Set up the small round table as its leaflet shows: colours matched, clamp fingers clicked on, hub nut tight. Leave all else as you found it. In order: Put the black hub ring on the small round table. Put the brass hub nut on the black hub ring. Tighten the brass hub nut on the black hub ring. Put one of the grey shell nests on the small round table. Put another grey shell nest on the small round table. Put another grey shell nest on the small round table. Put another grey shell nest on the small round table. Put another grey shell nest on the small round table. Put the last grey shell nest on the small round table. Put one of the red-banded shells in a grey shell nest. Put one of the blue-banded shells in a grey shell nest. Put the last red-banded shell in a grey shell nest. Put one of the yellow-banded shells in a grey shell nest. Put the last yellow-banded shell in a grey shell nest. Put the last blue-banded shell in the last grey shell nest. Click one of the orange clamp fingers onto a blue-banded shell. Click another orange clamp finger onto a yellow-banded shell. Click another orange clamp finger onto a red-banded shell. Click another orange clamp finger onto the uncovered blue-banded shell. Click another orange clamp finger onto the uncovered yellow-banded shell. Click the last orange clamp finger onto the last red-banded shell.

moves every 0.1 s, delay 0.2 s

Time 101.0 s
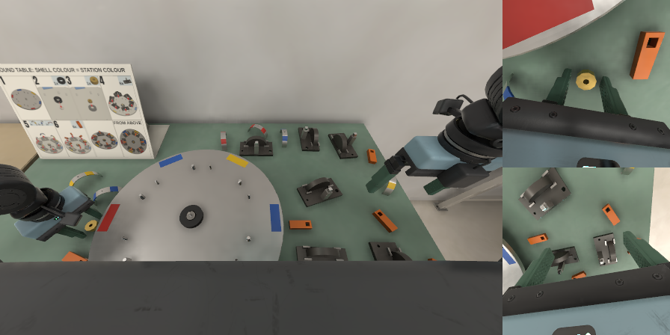C554 R578578291500600500600500496110e641537250 L389620284500600500446499416046e354543221 E500554

L500500500500500500460
L500500500500500500471
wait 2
L500497500
L501492501
L503483504
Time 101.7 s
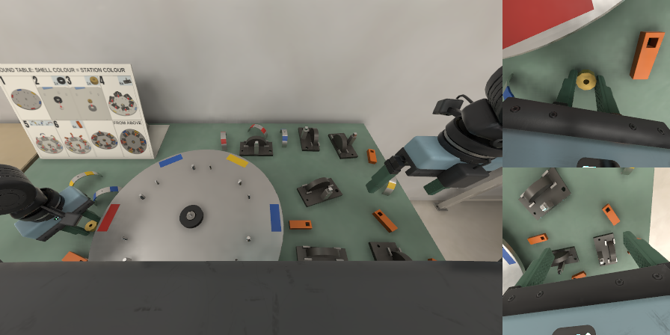C554 R578578291500600500600500496110e641537250 L389620284500600500446499416029e354543220 E500554

L506474510
L510467517
L513464524
L517466530
L521473534e506494542
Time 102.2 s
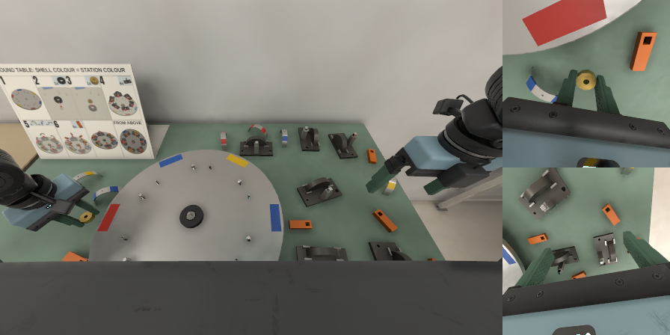C554 R578578292500600500600500496110e641537250 L393608290500600500446500416029e354542227 E500554

L526481538500501500500e510491548
L529488540e513491548
L533494538e517493548
L538495535
L542495527501501500500
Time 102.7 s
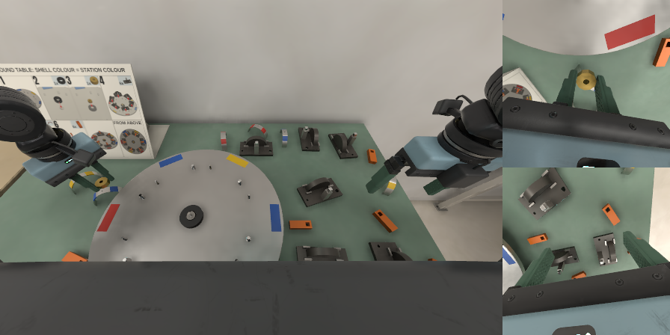C554 R578578291500600500600500496110e641537250 L406596310500600499446499416029e361538252 E500554

L545494515
L547494501
L546495487501501499500e515494520
L543495477e514493516
L540495469e512494513
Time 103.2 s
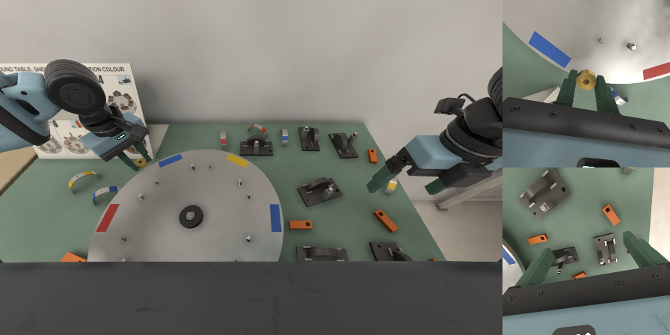C554 R578577291500600500600500496110e641537250 L430593318499600500445500417029e372535270 E500554

L537497463500501500500
L535497460
L531498461
L527499464
L521501471
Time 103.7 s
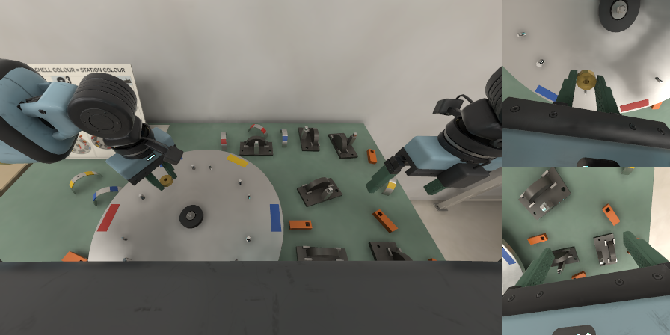C554 R578578291500600500600500496110e641537250 L451591300499600501444501417029e378533277 E500554

L514502481
L507502490499501499500
hold
hold
hold
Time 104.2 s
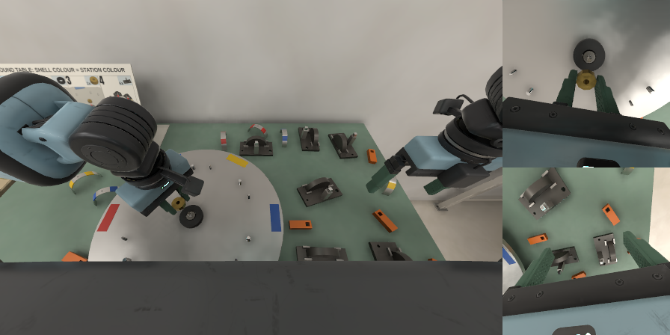C554 R578578291500600500600500496110e641537250 L459592288500600500443500418029e382533281 E500554

hold
L501500499e503497501
L503501498e503496502
L504502498
L504503498
L504503498
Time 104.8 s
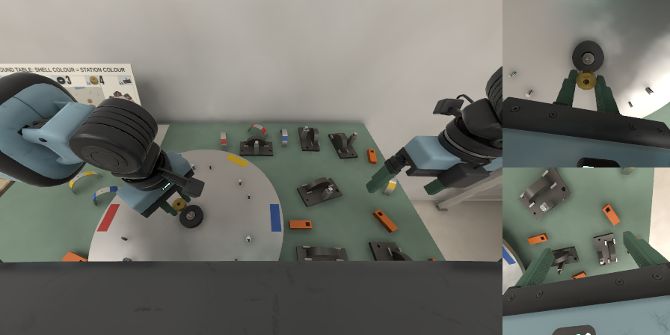C554 R578578292500600500600500496110e641537250 L459592288500600500443500418029e383533282 E500554

L504502497
L504502497
L504503498
L504503498
L504502498500500501500
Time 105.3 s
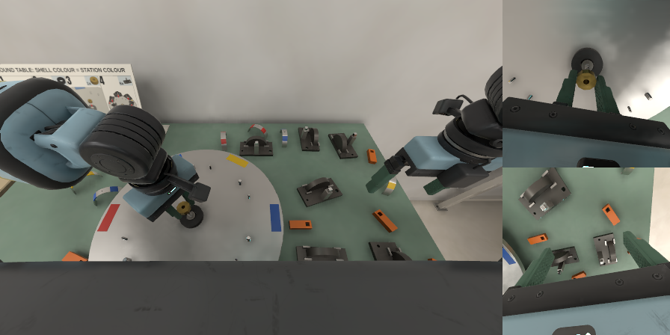C554 R578578292500600500600500496110e641537250 L462594286500600500443500418029e385533284 E500554

L503502498
L501504499
L500505500
L500505500
L500505500
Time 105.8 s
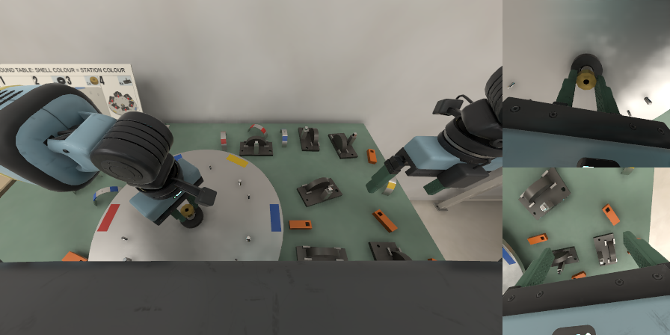C554 R578578292500600500600500496110e641537250 L463596286499600500443500418029e387534285 E500554

L500506500
L500505500
L500505500
L501504500
hold
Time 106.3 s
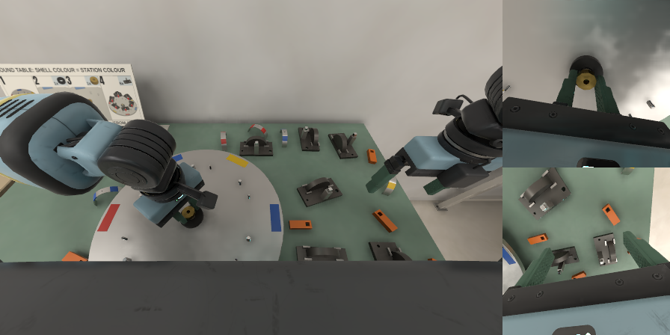C554 R578578292500600500600500496110e641537250 L463599286499600500443499418029e387536285 E500554

hold
L501502500500523499500
L501502500500546500500e499500500
L501502500499555500500
L501502500499556500500
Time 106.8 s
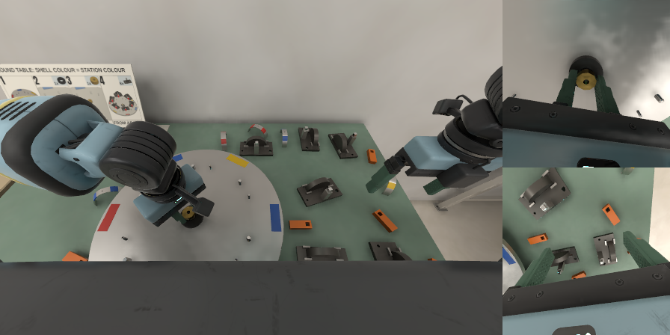C554 R578578292500600500600500496110e641537250 L463599286499600500419499441029e387536285 E500554

L501502500499555500500e502499501
L501502500499555500500
L501502500500556501500
L501502500500556501500e502500501
L501502500499556501500
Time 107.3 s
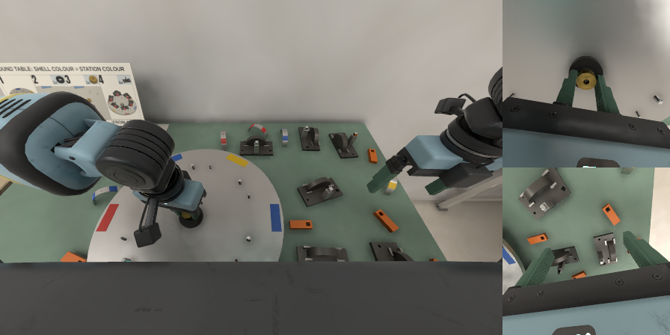C554 R578577291500600500600500496110e641537250 L463598285500600500408500540029e387535285 E500554

L501502500499556501500
L501502500500556501500e500499501
L501502500500556500500
L501502500500556500500
L501502500500555500500e502500501
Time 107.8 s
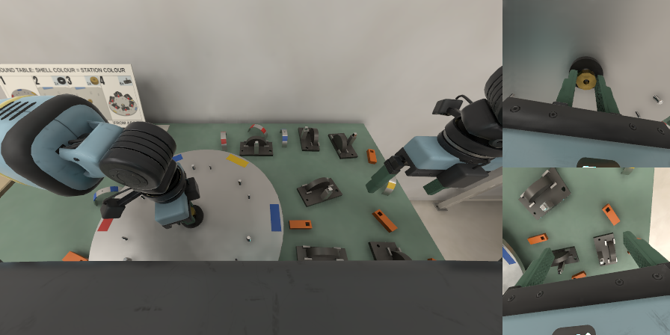C554 R578578292500600500600500496110e641537250 L463599286500600500488500599029e387536285 E500554

L501502500500556501500
L501502500500556501500
L501502500499556500500e501500500
L501502500499556500500
L501502500499556501500
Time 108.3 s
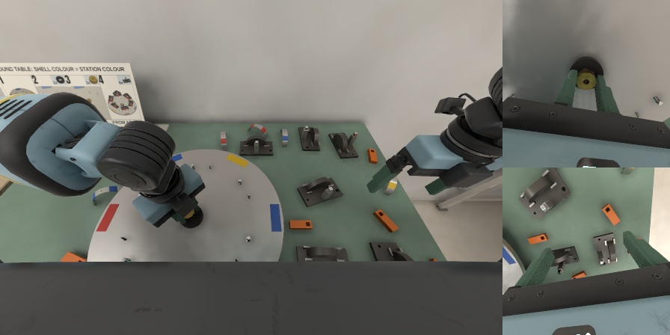C554 R578577291500600500600500496110e641537250 L463599286500600500580500561029e387535285 E500554

L501502500499556501500e502500502
L501501500499556500500
L501501500500556500500
L501501500500555500500e501499500
L501501501499555501500
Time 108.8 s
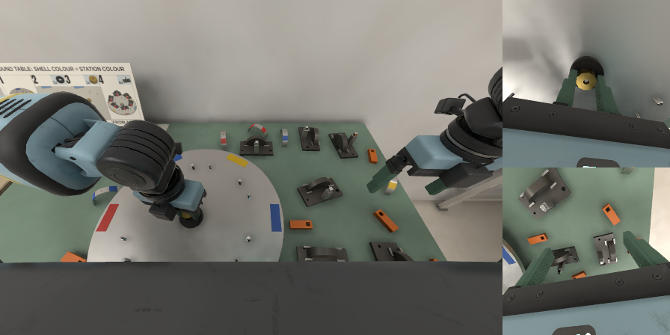C554 R578577291500600500600500496110e641537250 L463598285500600500592500461029e387535285 E500554

L501501501500556501500
L501501500500552500500e500499500
L501501500500533500500
hold
hold
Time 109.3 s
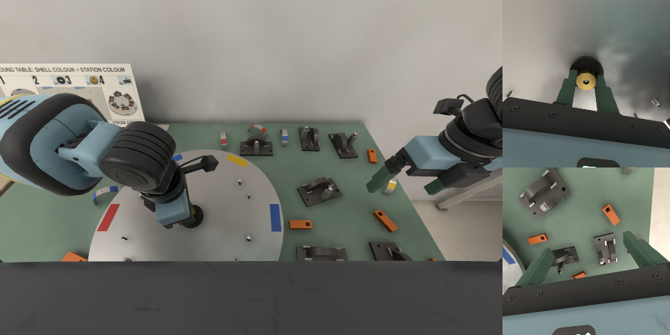C554 R578578292500600500600500496110e641537250 L463599286499600500528500404029e387535285 E500554

hold
L500500500
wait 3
L500500500500500500510
L500500500500500500509
hold
hold
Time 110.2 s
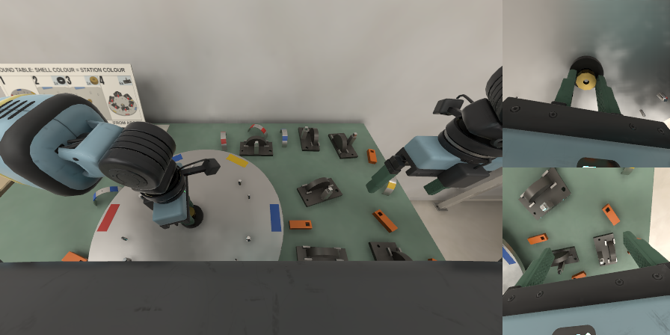C554 R578578291500600500600500496110e641537250 L463599286500600500526500403038e387535285 E500554

L500500500500491500500
L501501500500469500500
L501501500500451500500
L501501500501445500500e500499501
L500500500501444500500
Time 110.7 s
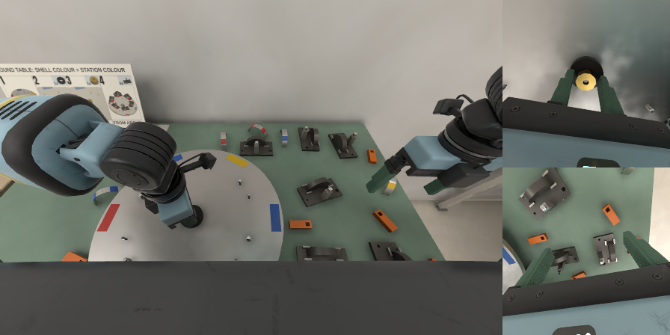C554 R578578291500600500600500496110e641537250 L463599285499600500563500422038e387536285 E500554

L500500500500443500500
L500500500500443499500e499500499
L500500500501443500500
L500500500500443500500
L500501500500443500500e499500500
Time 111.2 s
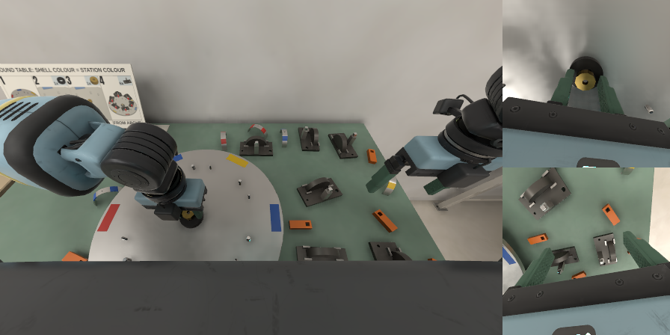C554 R578578292500600500600500496110e641537250 L463599286499600500598500518038e387536285 E500554

L500500500500443500500
L500500500501444500500
L500501500500444500500e501500501
L500500500500443499500
L500500500501443499500
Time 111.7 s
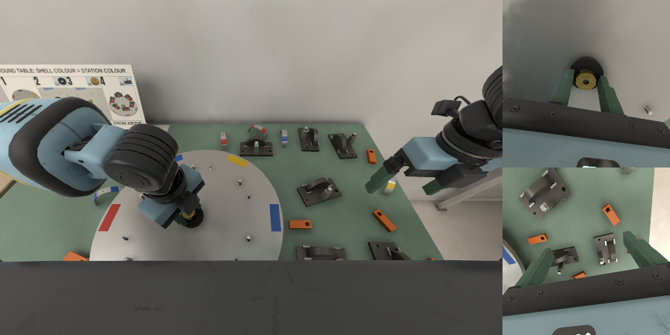C554 R578578292500600500600500496110e641537250 L463600286499600500532500595038e387536285 E500554

L500499500501443500500e500499500
L500500500500443500500
L500500500500443500500
L500501500500444499500e499500499
L500500500500444499500
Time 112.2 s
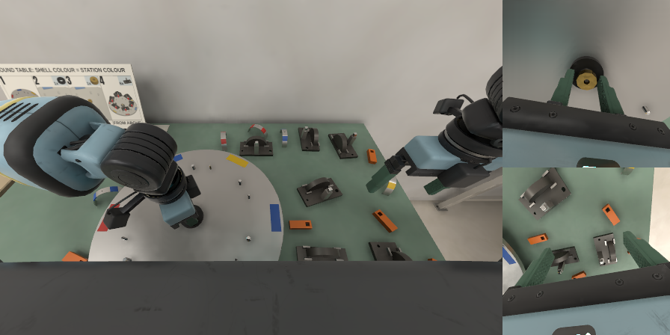C554 R578578291500600500600500496110e641537250 L463599286499600500431499573038e387536285 E500554

L500500500500443500500
L500501500500443500500e501500501
L500500500501443500500
L500500499500443499500
L500500500500443499500e499500499
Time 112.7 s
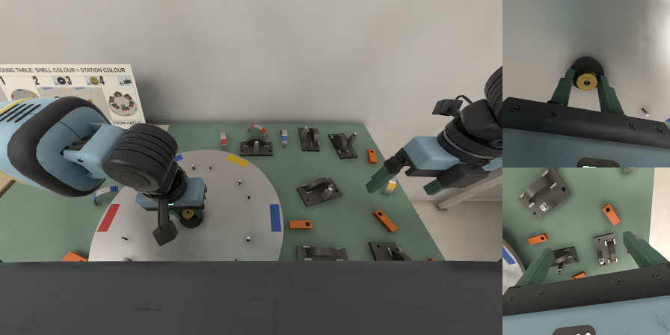C554 R578578291500600500600500496110e641537250 L463599286499600500403499474038e387536285 E500554

L500500500500443500500
L501500500501453500500
L500500500501475500500
L500500500500492500500
hold
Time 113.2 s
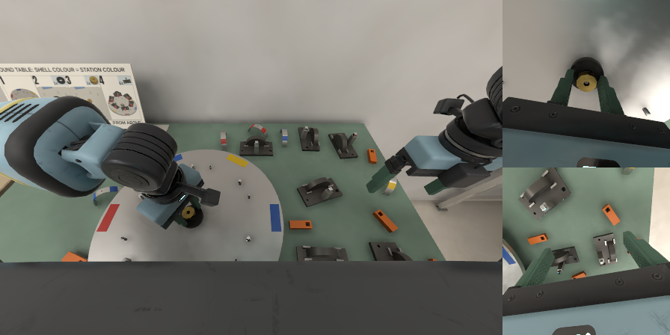C554 R578578291500600500600500496110e641537250 L463599285499600500457500410038e387537285 E500554

hold
L500500500500501500462
hold
hold
hold
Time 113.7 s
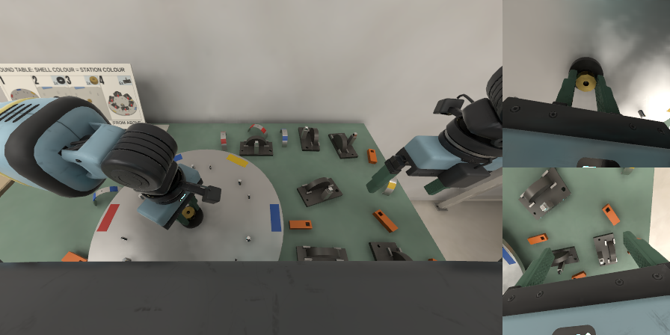C554 R578578291500600500600500496110e641537250 L463599285499600500457500410029e387537285 E500554

L500500501500508500500
L500500501500528500500e501498500
L500500501500546500500
L500500501500553500500
L500500501500553500500e499498499
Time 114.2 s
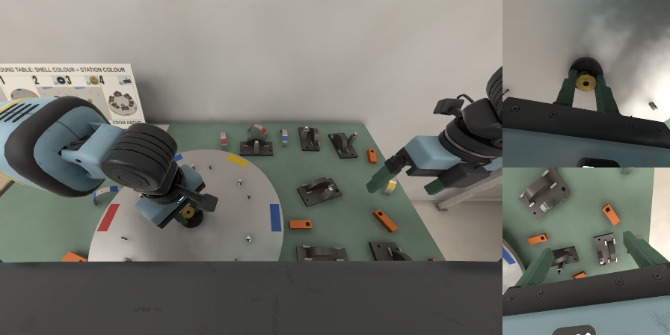C554 R578578291500600500600500496110e641537250 L463599285499600500427500432029e387537285 E500554

L500500501500553500500
L501500501500553501500
L501500501500553501500
L501500501499554501500e503497502
L501500501499554501500
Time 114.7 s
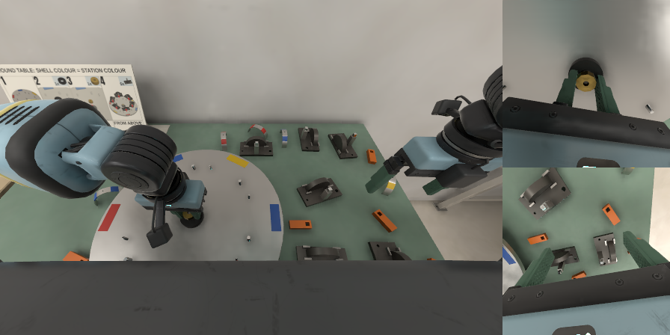C554 R578578292500600500600500496110e641537250 L463600285500600500403500524029e387537285 E500554

L502500501500554500500
L502500501500553500500e501498501
L502500501500553500500
L502500501500554500500
L502500501500554500500e500498500
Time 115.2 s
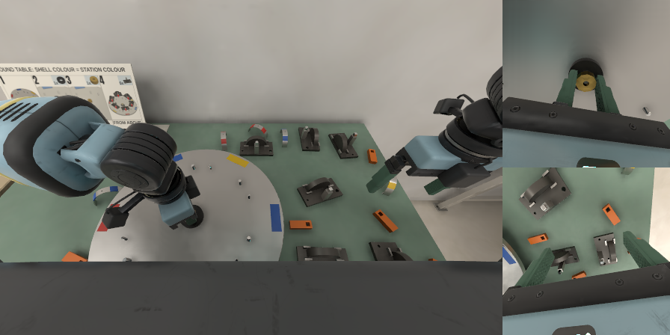C554 R578578291500600500600500496110e641537250 L463599285499600500468500595029e387536285 E500554

L502500500500553500500
L502500500500554500500
L502500500499554500500
L502500499499553500500e502498501
L502499499499553500500
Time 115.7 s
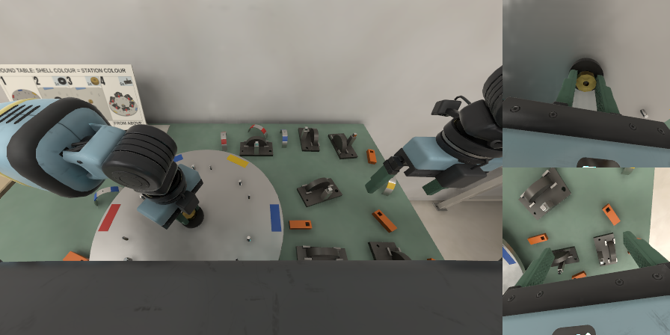C554 R578578292500600500600500496110e641537250 L463600286499600500562500578029e387537285 E500554

L502499499499554500500
L502499499499554501500
L502499499500554501500e503497502
L501499499500554501500
L501499499499554501500
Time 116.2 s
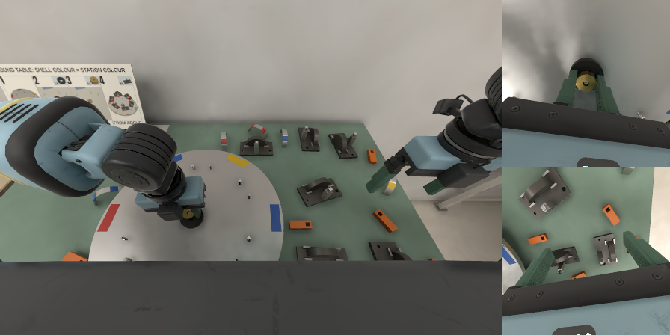C554 R578578291500600500600500496110e641537250 L463600286500600500600500490029e387536285 E500554

L501499499499553501500e500498501
L501499499500553501500
L500499499500553500500
L500499499500545500500e499497499
L500499500500524501500
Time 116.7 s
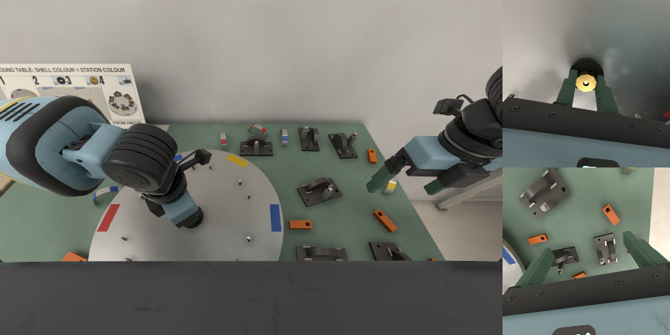C554 R578578291500600500600500496110e641537250 L463600286500600500545500411029e387536285 E500554

L500499500500507500500
L500499500500501500500
hold
L500499500500500500510
L500499500500500500509
hold
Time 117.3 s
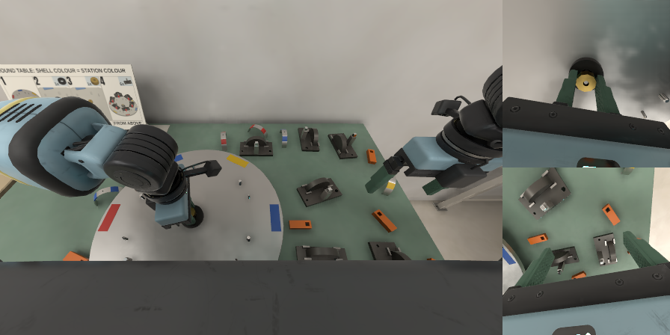C554 R578578292500600500600500496110e641537250 L463600286500600500525500403029e387535285 E500554

hold
L500500500500491500500
L500500500500469500500
L500500500500451500500
L500501500500444500500e501499501
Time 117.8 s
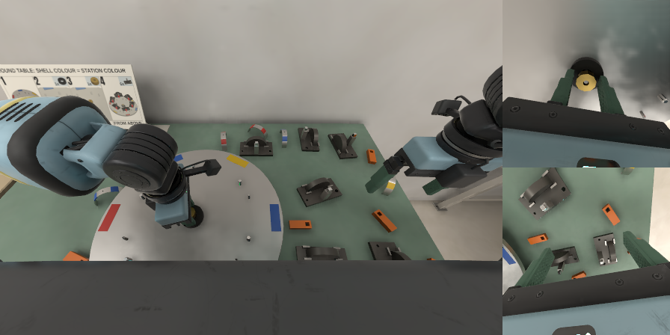C554 R578578292500600500600500496110e641537250 L463600286500600500536500407038e387536285 E500554

L500501500500443500500
L500500499501443500500
L500499500501443500500
L499500500500443500500e501499500
L500500500500443500500
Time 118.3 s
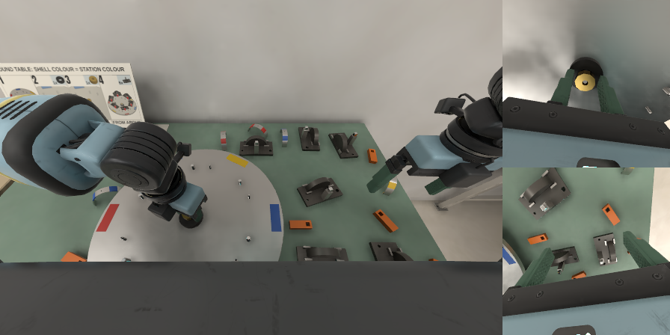C554 R578577291500600500600500496110e641537250 L463599285499600500599501485038e387535285 E500554

L500500500500443500500
L500501500500443500500e501500500
L500501500501443500500
L500500500501443500500
L500500500500443499500e498501499
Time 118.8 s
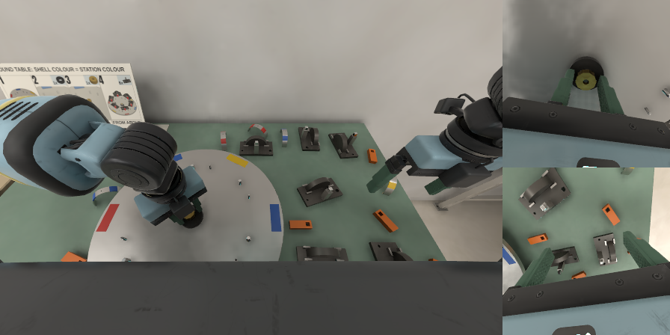C554 R578578292500600500600500496110e641537250 L463600286499600500560501580038e387536285 E500554

L500500500500444499500
L500500500500443500500
L500500500500443500500e500499500
L500500500500443500500
L500500500501443500500
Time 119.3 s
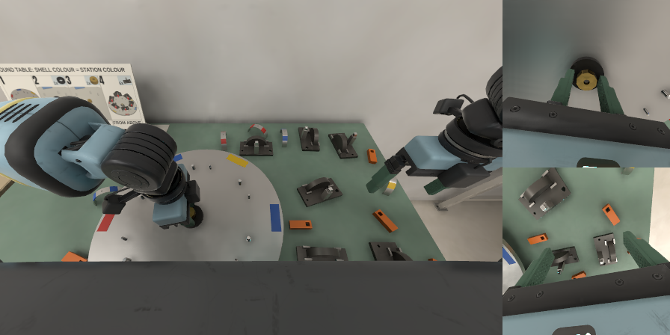C554 R578578291500600500600500496110e641537250 L463600286499600500458500591038e387536285 E500554

L500500500501443500500e499500500
L500500500500444499500
L500500500500443499500
L500501500500443500500e501500501
L500500500500443500500
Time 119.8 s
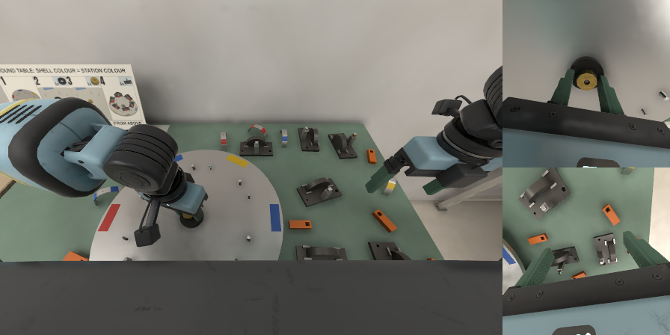C554 R578579292500600500600500496110e641537250 L463600286500600500400500507038e387538285 E500554

L500500500501443500500
L500500500501443500500e499500500
L500500500500452499500
L500500500500474499500
hold
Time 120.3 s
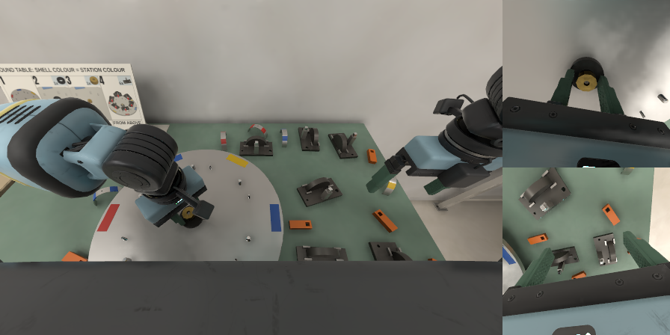C554 R578578292500600500600500496110e641537250 L463600286499600500446500416038e387537285 E500554

hold
L500500500500500500462
hold
hold
hold
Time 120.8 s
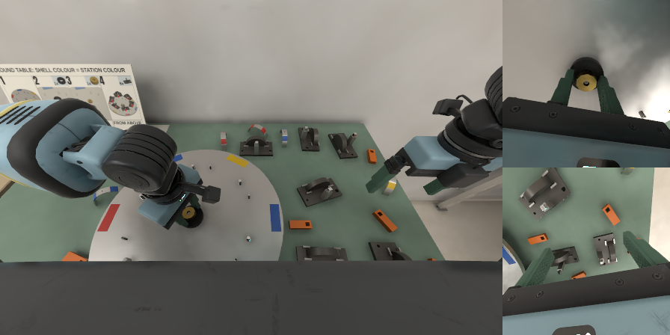C554 R578578292500600500600500496110e641537250 L463600286500600500458500409029e387538285 E500554

L501500500500502500500
L501500500500518500500
L501500500500539500500e502497501
L500500500500550501500
L501500500500553501500
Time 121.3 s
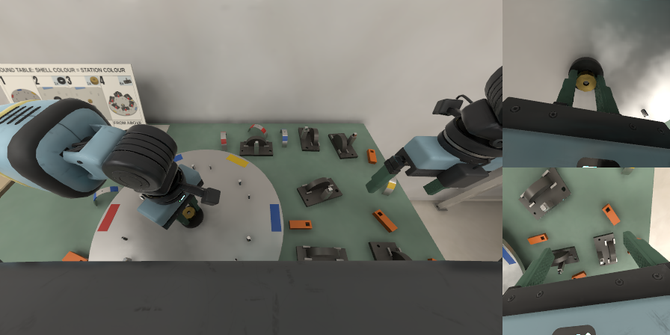C554 R578578291500600500600500496110e641537250 L463600286500600500442500419028e387537285 E500554

L501500501500553501500
L501499501499553500500e501497500
L501499501499553501500
L501499501500553501500
L501499501500553500500e500498500
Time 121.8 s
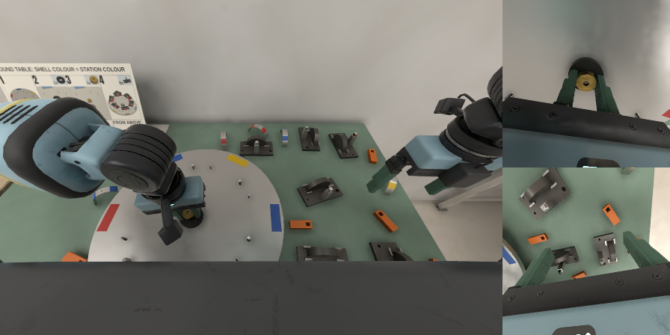C554 R578578291500600500600500496110e641537250 L463600285500600500400500505028e387537285 E500554

L501499501500553500500
L501499501500553500500
L502499501500553500500e501498501
L502499500500553500500
L502499500500553500500
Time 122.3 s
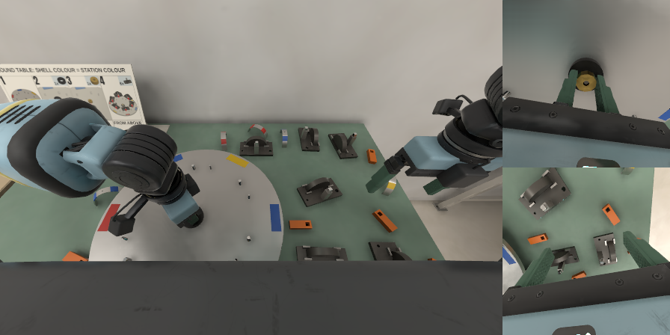C554 R578578292500600500600500496110e641537250 L463600286500600500450500586028e387536285 E500554

L502499500500553500500e500498500
L502499500500553500500
L502499500500553500500
L502499500500553500500
L502499500499553501500e501497502
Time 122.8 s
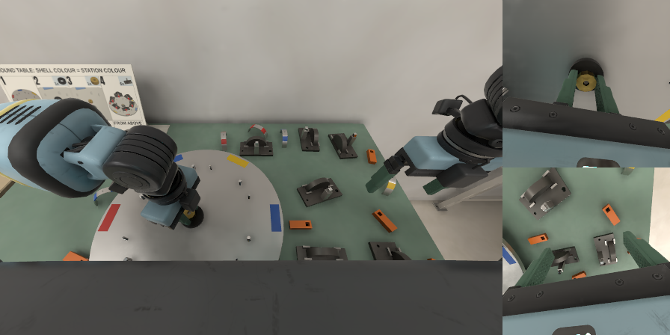C554 R578578292500600500600500496110e641537250 L463601286500600500545500589028e387537285 E500554

L502499500499553501500
L501499500500553500500
L501499500500553500500e501497500
L501499499500553501500
L501499500500553500500
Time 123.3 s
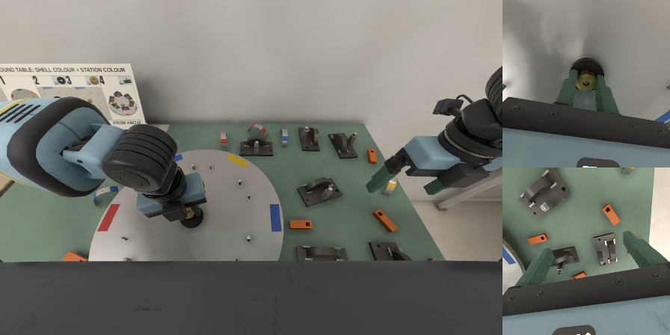C554 R578578291500600500600500496110e641537250 L463600286500600500599500510028e387536285 E500554

L501499500500553500500
L501499500500553501500e500497501
L501499500500553501500
L501499500500551501500
L501499500500535500500
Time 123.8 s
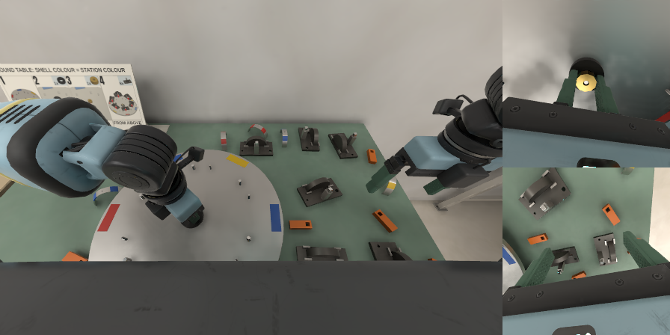C554 R578578292500600500600500496110e641537250 L463600286499600500562500422028e387535285 E500554

L501499500500514500500
hold
hold
L501499500500500500510
hold
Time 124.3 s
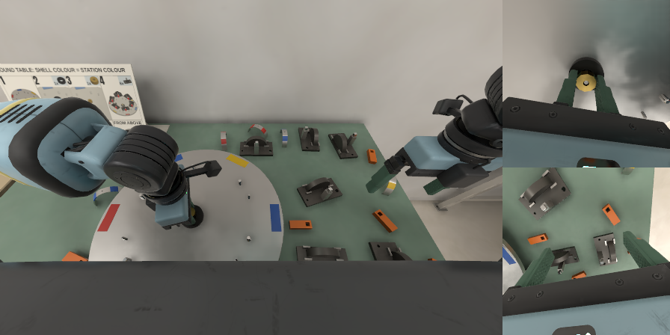C554 R578578292500600500600500496110e641537250 L463600286499600500526500403028e388536285 E500554

hold
hold
L499500500500491500500e498497499
L499500500500469499500
L500500500500451499500
